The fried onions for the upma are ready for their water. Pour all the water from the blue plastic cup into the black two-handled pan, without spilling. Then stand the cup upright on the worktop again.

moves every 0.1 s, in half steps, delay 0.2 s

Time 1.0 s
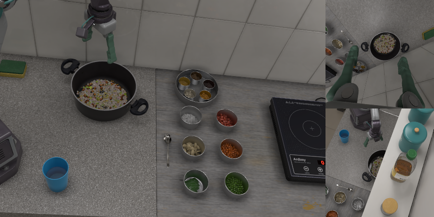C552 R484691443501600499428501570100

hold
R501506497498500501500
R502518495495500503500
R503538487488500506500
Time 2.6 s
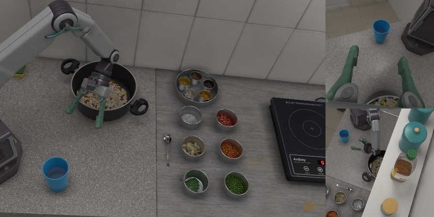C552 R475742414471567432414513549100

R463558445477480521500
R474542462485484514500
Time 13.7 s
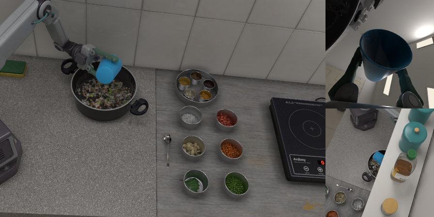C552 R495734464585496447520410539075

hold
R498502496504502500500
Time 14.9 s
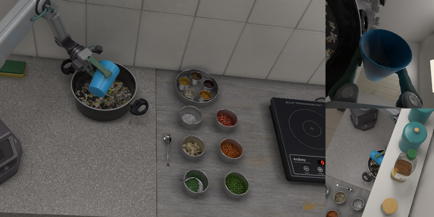C552 R491740456576522438506404473075

R479488464553530473500
R480492456550534470500
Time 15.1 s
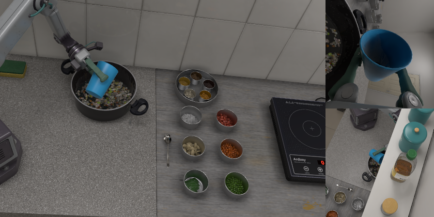C552 R489739453572529438496411454075

R480496452545536470500
R478500448542538467500
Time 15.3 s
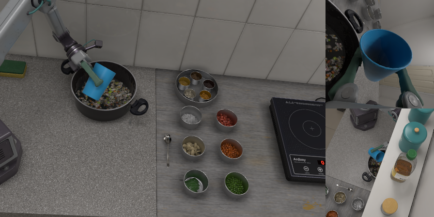C552 R487738449569534436481423439075

R477504442538540465500
R478508435535544464500
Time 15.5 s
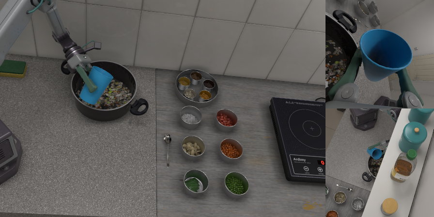C552 R485737444564538433464437431075

R475512430530546462500
R473516422524550463500
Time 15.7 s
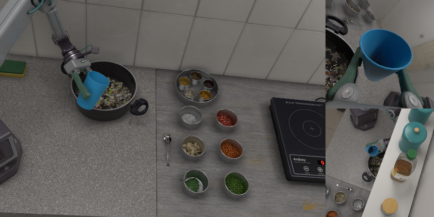C552 R482738437558540429446453430075

R472522415520552465500
R468528406514554466500
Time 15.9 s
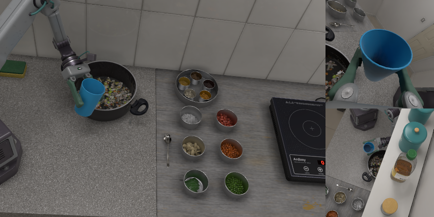C552 R479739429551540424429469437075

R463534397509556469500
R461540392505558475500
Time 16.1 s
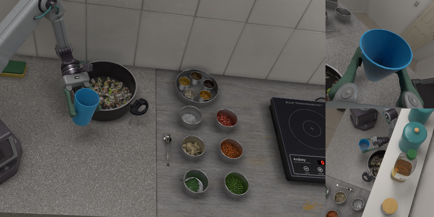C552 R476742420540540417415483451075

R459544389503558483500
R457548389500554491500
